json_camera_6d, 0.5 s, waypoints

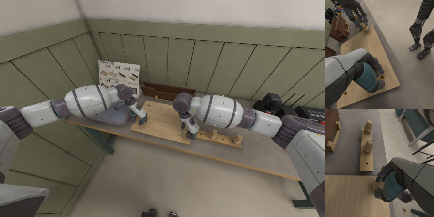R 153 148 721, -19 49 85, 68 69 -25, 29, tips 22 35 153, 34 80 154, 9 89 155. L -183 93 784, -29 61 73, -94 -31 -11, 21, tips 21 -38 153, 33 -79 155, 9 -79 154. Base. Head 5 47. Camera 1529, 0 -68 -74
{"right": {"position": [0.153, 0.148, 0.721], "rotation": [0.709, -0.529, 0.467, 0.679, 0.691, -0.248], "gripper": 0.029, "thumb": [0.022, 0.035, 0.153], "index": [0.034, 0.080, 0.154], "middle": [0.009, 0.089, 0.155]}, "left": {"position": [-0.183, 0.093, 0.784], "rotation": [-0.158, 0.726, -0.669, -0.943, -0.312, -0.115], "gripper": 0.021, "thumb": [0.021, -0.038, 0.153], "index": [0.033, -0.079, 0.155], "middle": [0.009, -0.079, 0.154]}, "base": [0.000, 0.000, 0.000], "head": [0.087, 0.828]}

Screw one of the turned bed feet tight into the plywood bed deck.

{"right": {"position": [0.149, 0.150, 0.722], "rotation": [0.932, 0.263, -0.251, -0.345, 0.856, -0.384], "gripper": 0.014, "thumb": [0.023, 0.061, 0.144], "index": [0.032, 0.070, 0.151], "middle": [0.008, 0.072, 0.149]}, "left": {"position": [-0.183, 0.093, 0.784], "rotation": [-0.966, 0.187, -0.176, -0.245, -0.876, 0.415], "gripper": 0.021, "thumb": [0.022, -0.037, 0.153], "index": [0.033, -0.079, 0.155], "middle": [0.009, -0.079, 0.154]}, "base": [0.000, 0.000, 0.000], "head": [0.088, 0.828]}
